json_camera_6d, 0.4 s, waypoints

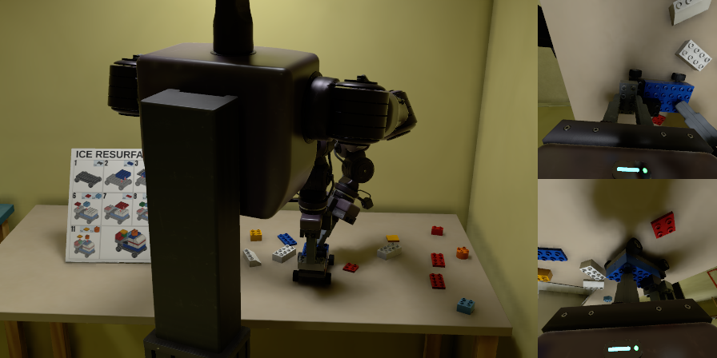R 130 157 1750, -47 88 -2, 58 29 -76, 0. L 102 185 1648, 0 93 36, 16 -36 92, 25. Base. Camera 852, 0 -93 -36
{"right": {"position": [0.130, 0.157, 1.750], "rotation": [0.665, 0.366, 0.651, 0.581, 0.294, -0.759], "gripper": 0.000}, "left": {"position": [0.102, 0.185, 1.648], "rotation": [-0.987, -0.063, 0.150, 0.163, -0.357, 0.920], "gripper": 0.025}, "base": [0.000, 0.000, 0.000]}

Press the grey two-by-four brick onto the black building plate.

{"right": {"position": [0.129, 0.161, 1.750], "rotation": [0.665, 0.363, 0.653, 0.583, 0.295, -0.757], "gripper": 0.001}, "left": {"position": [0.102, 0.193, 1.652], "rotation": [-0.988, -0.060, 0.144, 0.156, -0.359, 0.920], "gripper": 0.000}, "base": [0.000, 0.000, 0.000]}
